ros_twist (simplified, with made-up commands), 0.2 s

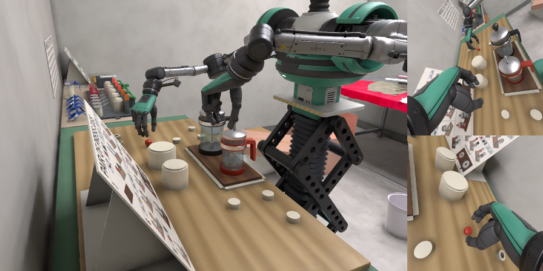R 571 -198 82, -3 2 -100, 71 70 -1, 44, tips 15 16 125, 24 74 125, 6 74 125, -10 40 66, -21 40 59. L 476 213 236, 0 0 -100, -35 94 0, 34, tips 15 -22 124, 24 -72 125, 6 -71 126, -10 -40 66, -22 -39 59. Base. Camera 799 831 466, -38 -85 -36, -92 40 1

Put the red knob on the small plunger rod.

right_twist: {linear: {x: 0.012, y: -0.010, z: -0.006}, angular: {x: -0.08, y: -0.10, z: 0.00}}
right_gripper: {position: 0.013}
right_thumb: {thumb_x: 0.003, thumb_y: 0.044, thumb_z: -0.012}
right_index: {index_x: -0.002, index_y: -0.020, index_z: -0.005}
right_middle: {middle_x: 0.000, middle_y: -0.023, middle_z: -0.004}
right_ring: {ring_x: 0.000, ring_y: 0.001, ring_z: -0.011}
right_little: {little_x: 0.000, little_y: 0.000, little_z: 0.000}
left_twist: {linear: {x: 0.076, y: 0.218, z: -0.024}, angular: {x: -0.01, y: 0.01, z: 1.05}}
left_gripper: {position: 0.034}
left_thumb: {thumb_x: 0.000, thumb_y: 0.000, thumb_z: 0.000}
left_index: {index_x: 0.000, index_y: 0.000, index_z: 0.000}
left_middle: {middle_x: 0.000, middle_y: 0.000, middle_z: 0.000}
left_ring: {ring_x: 0.000, ring_y: 0.000, ring_z: 0.000}
left_little: {little_x: 0.000, little_y: 0.000, little_z: 0.000}
cmd_vel: {linear: {x: 0.000, y: 0.000}, angular: {z: 0.00}}
